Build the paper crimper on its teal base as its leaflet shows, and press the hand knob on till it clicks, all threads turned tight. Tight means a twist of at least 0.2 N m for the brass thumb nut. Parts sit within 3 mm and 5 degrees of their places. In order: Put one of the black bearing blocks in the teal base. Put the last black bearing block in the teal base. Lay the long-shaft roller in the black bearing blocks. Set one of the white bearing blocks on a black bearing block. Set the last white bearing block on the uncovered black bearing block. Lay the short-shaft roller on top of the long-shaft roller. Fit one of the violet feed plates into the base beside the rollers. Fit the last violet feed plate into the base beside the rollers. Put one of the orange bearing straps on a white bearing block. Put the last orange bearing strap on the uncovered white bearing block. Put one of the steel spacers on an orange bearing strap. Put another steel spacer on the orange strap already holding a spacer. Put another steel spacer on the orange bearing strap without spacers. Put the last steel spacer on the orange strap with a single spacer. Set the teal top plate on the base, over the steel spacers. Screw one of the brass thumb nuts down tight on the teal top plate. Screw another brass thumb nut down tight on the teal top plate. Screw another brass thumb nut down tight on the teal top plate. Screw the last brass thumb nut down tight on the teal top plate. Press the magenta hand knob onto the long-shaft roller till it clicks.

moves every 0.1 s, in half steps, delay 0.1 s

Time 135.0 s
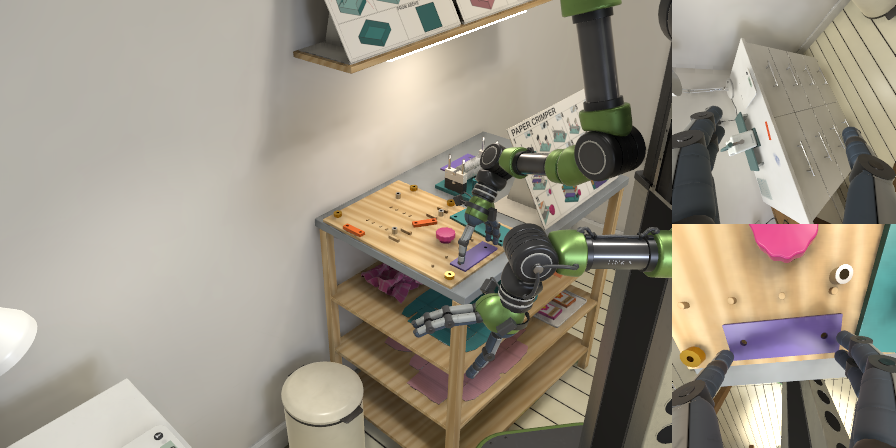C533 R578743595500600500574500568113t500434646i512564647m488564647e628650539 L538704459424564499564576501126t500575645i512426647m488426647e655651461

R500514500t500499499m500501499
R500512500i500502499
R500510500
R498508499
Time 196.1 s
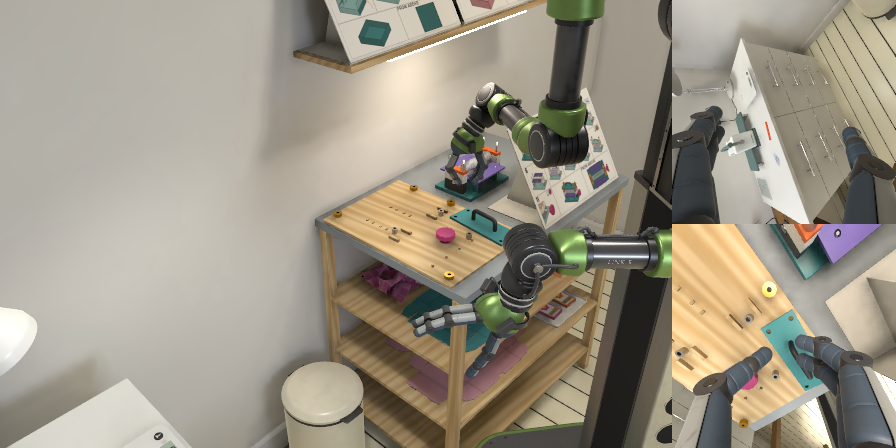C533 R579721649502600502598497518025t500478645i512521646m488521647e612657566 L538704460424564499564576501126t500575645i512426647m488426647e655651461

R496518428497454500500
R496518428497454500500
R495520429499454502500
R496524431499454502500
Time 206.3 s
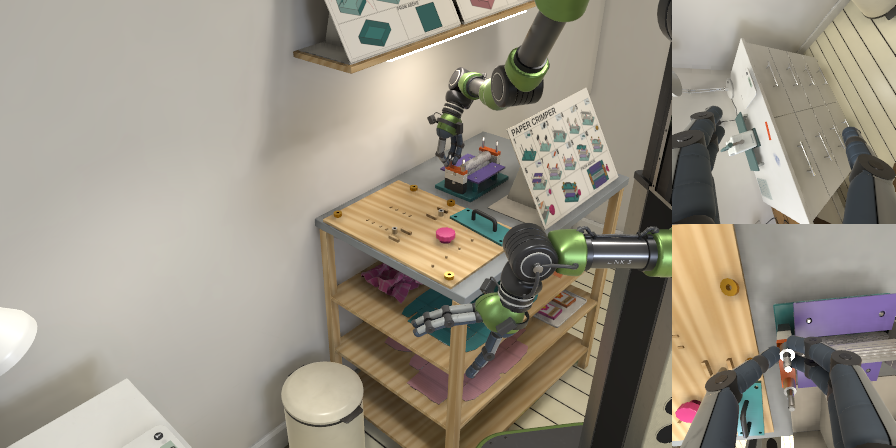C533 R574726690503600502573497568006t500488645i512511646m488511647e601643620 L538704460424564499564576501126t500575645i512426647m488426647e655651461

R501500498t500503499m500497499
Rt500501500i500499500m500499500
Rt500499500i500501500m500501500
R501494498t500498500i500502500m500502500
R500476497t500497500i500504500m500504500
R498456496500498500500t500496500i500505500m500505500
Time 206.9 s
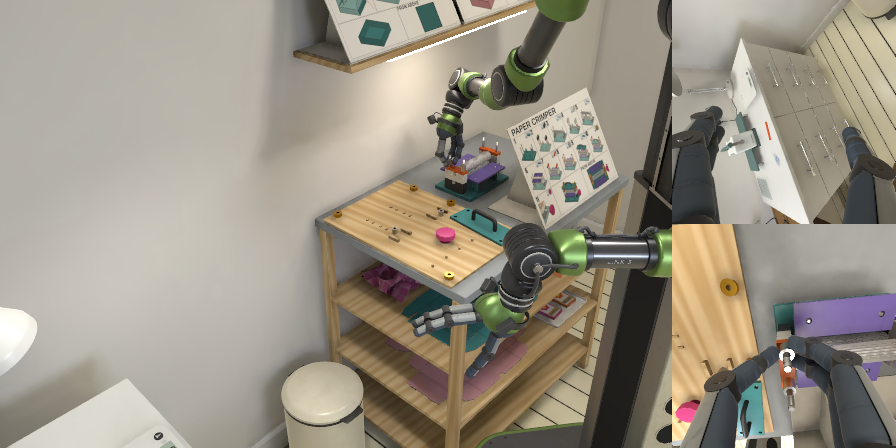C533 R574726690503600502573497568009t500487646i512513646m488513647e601643620 L538704460424564499564576501126t500575645i512426647m488426647e655651461

R483444486500490500500t500492500i500507500m500508500
R467448474503478500500i500506500
R446470459503466500500
R432496447504458501500
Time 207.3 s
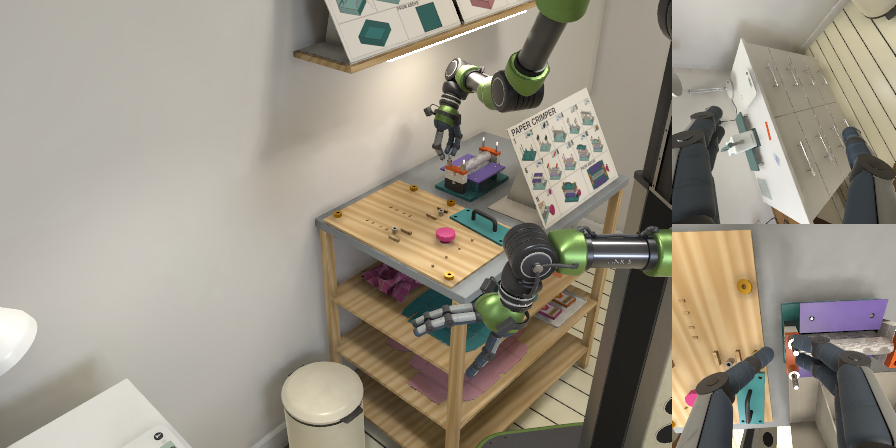C533 R570718687503600503568496573024t500479646i512519646m488521647e601645617 L538704460424564499564576501126t500575645i512426647m488426647e655651461

R420518442506454502500m500495498
R412532440508452507500m500484496
R407546439506448508500m500470495
R409556438507446511500m500459494
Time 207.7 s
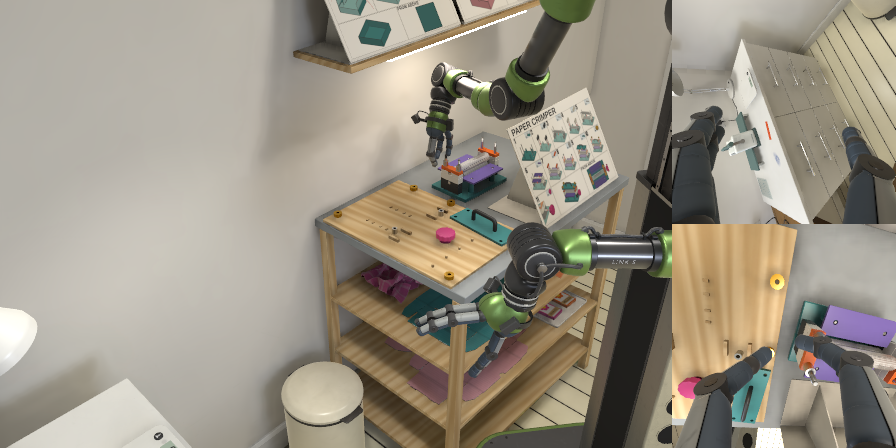C533 R564718680503600506553493585040t500478646i512521646m488551649e597647611 L539703460423564499564577501126t500575645i512426647m488426647e655651461

R430554440506450508500m500487498
R449548440508452509500m500501501
R460544439509454511500m500506502
R466542439509454511500
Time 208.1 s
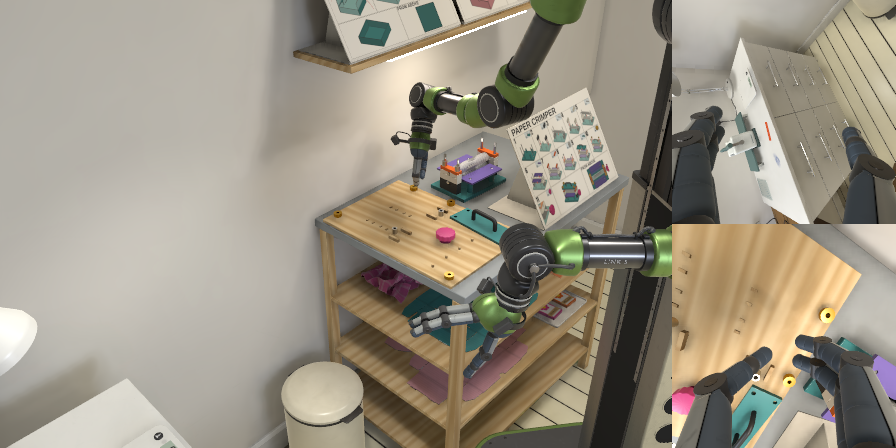C533 R548728669496599510526492596023t500478646i512521646m488516645e593649606 L536704460424565499565576501126t500575645i512426647m488426647e655652461

R467540440511454509500
R466540442509454508500m500501501
R467536443510454506500
R470532443510454503500
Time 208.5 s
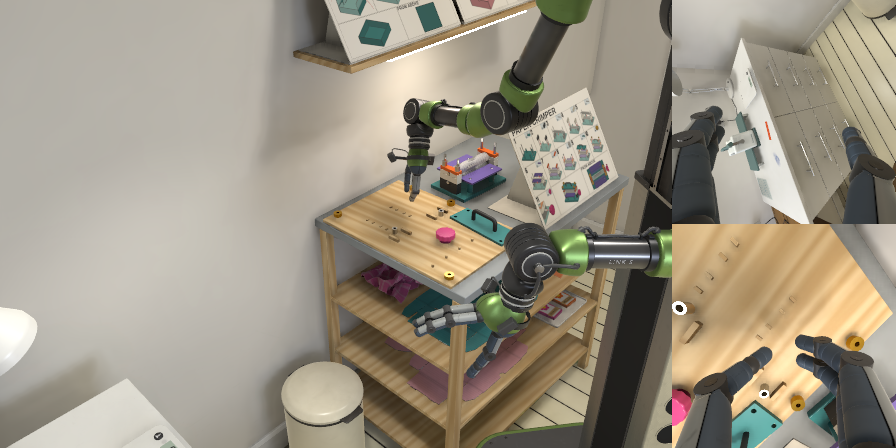C533 R542736659487598514497486599025t500478646i512521646m488521646e592651600 L538704460424564499564576501126t500575645i512426647m488426647e655651461

R473522442511454502500
R474514441510454501500
R476506442508454499500
R477496444508454497500
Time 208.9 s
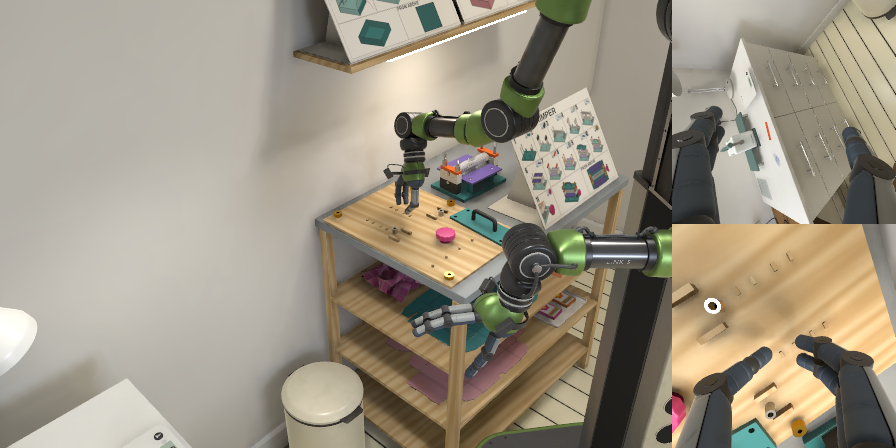C533 R536740649482597515471480593025t500478646i512521646m488521647e592652594 L537704460424565499565576501126t500575645i512426647m488426647e655651461

R479490445507454492500
R479482445505454491500
R478478446503454490500
R479474448502456489500
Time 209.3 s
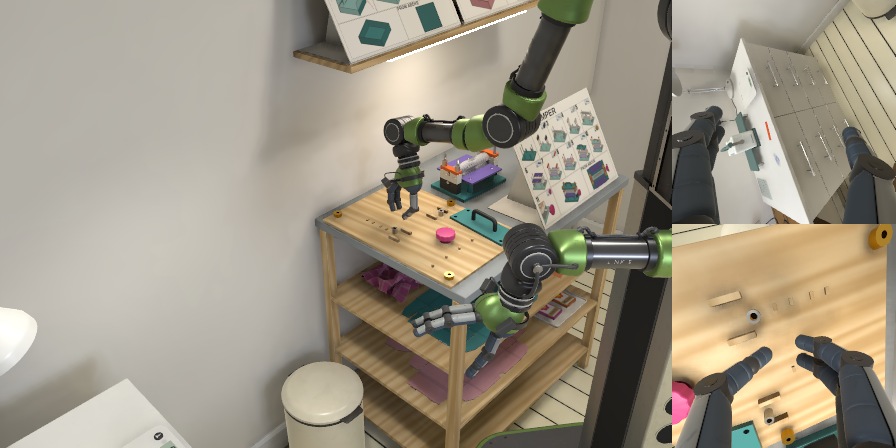C533 R532739640482597514446478581025t500478646i512521646m488521647e592654590 L537704460424565499565576501126t500575645i512426647m488426647e655651461

R482476450500458487500
R484480454500462487500
R487492465499470489500
R492502475498480493500
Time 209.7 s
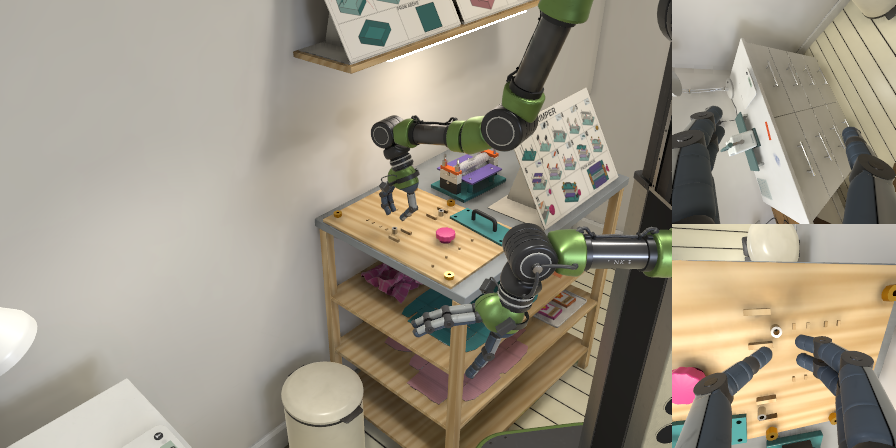C533 R529735633485598511429482568025t500478646i512521646m488521647e590654587 L537704460424565499565576501126t500575645i512426647m488426647e655651461

R496506486498488496500
R501504493
hold
hold
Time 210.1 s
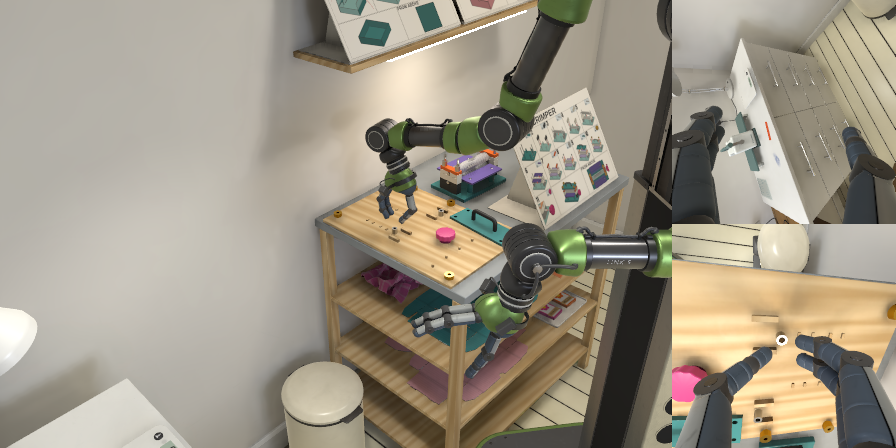C533 R528736630488599509422485561025t500478646i512521646m488521647e588653587 L537704460424565499565576501126t500575645i512426647m488426647e655651461

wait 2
R500506500497500495500
R500514500492500491500
R499520502489500485500
R500526503486500483500
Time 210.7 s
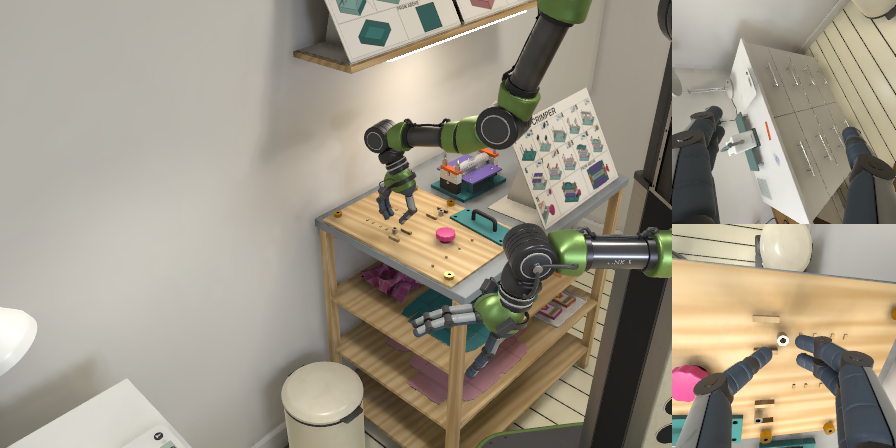C533 R528737630490599507422487561025t500478646i512521646m488521647e586652588 L537704460424565499565576501126t500575645i512426647m488426647e655651461

R500530503489500485500
R502532501492500488500
R501534498
R503530497
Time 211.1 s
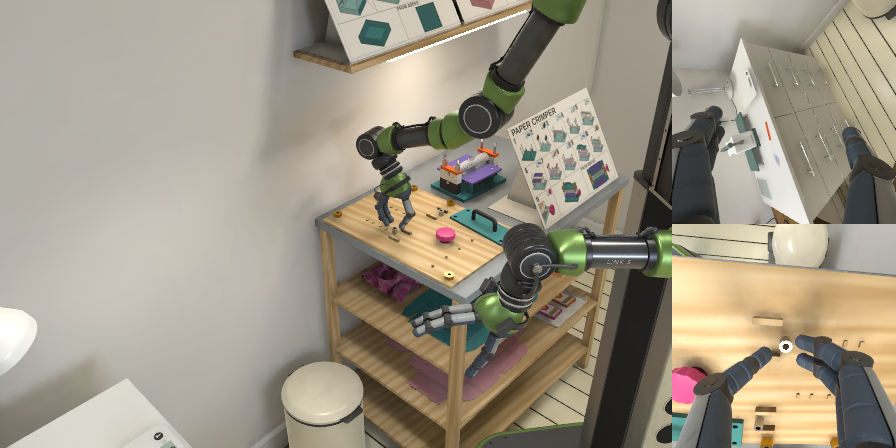C533 R528742630499600501421499561025t500478646i512521646m488521647e577648595 L537704460424565499565576501126t500575645i512426647m488426647e655651461

R503520497
hold
hold
hold
